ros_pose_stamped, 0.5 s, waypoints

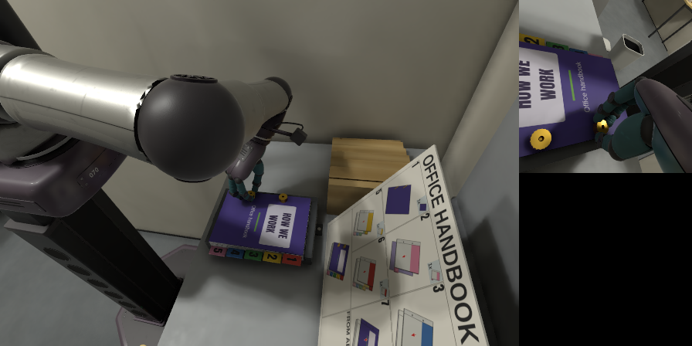R 349 134 62, 0 -1 -100, -60 -80 0, 10, tips 11 34 124, 25 57 125, 6 60 125, -10 43 56, -22 41 51. Base. Camera 535 -267 586, -25 64 -72, 97 22 -13
pose: {position: {x: 0.3491, y: 0.1337, z: 0.0617}, orientation: {x: 0.948, y: -0.318, z: 0.002, w: 0.003}}
gripper: {position: 0.0098}
thumb: {thumb_x: 0.0113, thumb_y: 0.0336, thumb_z: 0.1238}
index: {index_x: 0.0247, index_y: 0.0569, index_z: 0.1255}
middle: {middle_x: 0.0061, middle_y: 0.0601, middle_z: 0.1251}
ring: {ring_x: -0.0100, ring_y: 0.0430, ring_z: 0.0560}
little: {little_x: -0.0217, little_y: 0.0414, little_z: 0.0509}
base: {forward: 0.0000, left: 0.0000, turn_left: 0.000}

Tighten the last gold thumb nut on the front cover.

pose: {position: {x: 0.3487, y: 0.1340, z: 0.0621}, orientation: {x: 0.944, y: -0.330, z: 0.002, w: 0.003}}
gripper: {position: 0.0151}
thumb: {thumb_x: 0.0114, thumb_y: 0.0301, thumb_z: 0.1239}
index: {index_x: 0.0248, index_y: 0.0602, index_z: 0.1256}
middle: {middle_x: 0.0061, middle_y: 0.0640, middle_z: 0.1256}
ring: {ring_x: -0.0101, ring_y: 0.0433, ring_z: 0.0558}
little: {little_x: -0.0210, little_y: 0.0405, little_z: 0.0517}
base: {forward: -0.0001, left: 0.0000, turn_left: 0.000}
